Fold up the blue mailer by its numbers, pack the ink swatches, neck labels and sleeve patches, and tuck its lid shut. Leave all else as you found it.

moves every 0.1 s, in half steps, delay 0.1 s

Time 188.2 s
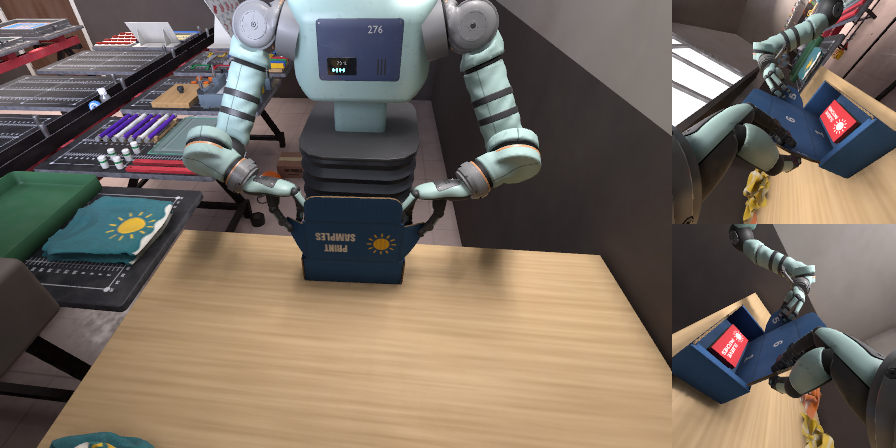C540 R478607377531591471590463479007t511527603i518537602m504555604e428611454 L530607372464591477593537504011t511476603i517461602m504444605e598609436

R515498507496536492500t503506499i498497500m500494498 L487498510497464507500t503491498i499505498e463532550
R516498505496536492500t503508498i498496499m500494498e528522538 L485500509497464507500t504489497i500508497m500506498
R515498504496536492500t504510497i498494497e508514537 L485498506498464509500t504487496i501509496
R516500503495536493500t504509498i499494497m500496499e507510536 L483498505498462509500t504485495i501511495m500506498e453522549
R516498503493536492500i499493498m500495499e512510533 L483498505498462509500t505484495m500505499e469516545
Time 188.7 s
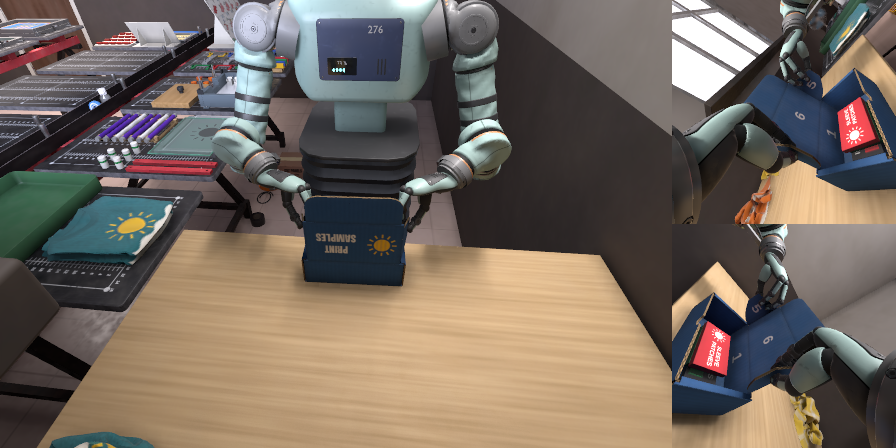C540 R481607378525587459575455451004t510528603i517537603m504551604e437617465 L526607374468587464582545534005t510473603i515463603m503449604e587618450

R514498501495536491500m500496499e517510529 L486498504495464509500e480510538
R514498498496534492500t503508498i500494497m500497499e520510523 L488498503495466509500t504488497i500509496m500503500e482508532
R508498499497520495500t502503499i501497498m500500499e514506514 L490496502498480506500t501496499i500503499m500501499e488504518
Rt501500500i501501500m500502500 Lt500501500i499500500m500499499
R502498501500502500500t501499500i500502500m500503500 Lt500501499i499499499m500498499
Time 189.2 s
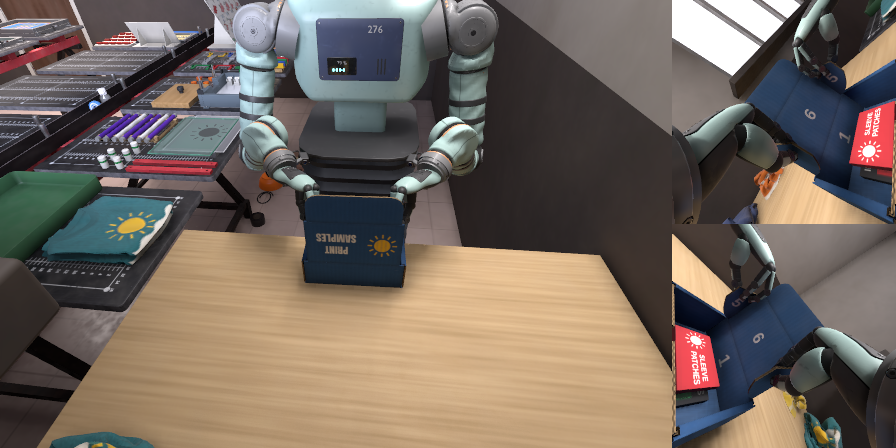C540 R485607378517584449554448433004t509527603i516537603m504550604e440620472 L523607374474584453565552556004t510473603i517463604m503450604e581621459

Rt501499500i500503500m500503500 Lt501502500i500497500m500497500
Rt501498500i500503500m500503500 Lt501502500i500497500
Rt501497500i500504500m500503500 Lt501502500i499496500m500498500
Rt502497500m500501500 Lt501502500i499498500m500499500
Rm500499500 Lm500501500
